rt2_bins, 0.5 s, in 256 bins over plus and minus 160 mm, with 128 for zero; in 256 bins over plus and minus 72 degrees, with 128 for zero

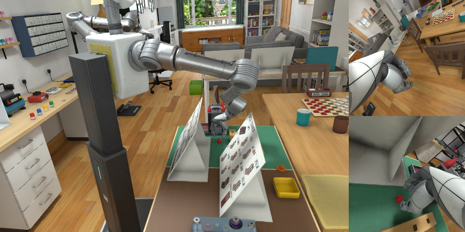R 455 -272 54, 0 0 -100, -14 99 0, 37, tips 14 24 134, 26 77 135, 7 77 135, -11 43 71. L 500 397 488, 0 0 -100, -100 10 0, 12, tips 16 -37 134, 26 -65 136, 7 -65 135, -11 -44 71. Base. Camera -540 -1134 769, 57 72 -40, 76 -65 -8

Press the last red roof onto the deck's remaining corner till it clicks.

0 128 129 101 128 127 128 165 128 128 128 128 128 128 128 128 128 128 128 128 128 128 128 128 128 128 225 128 128 128 128 128 128 128 128 128 128 128 128 128 128 128
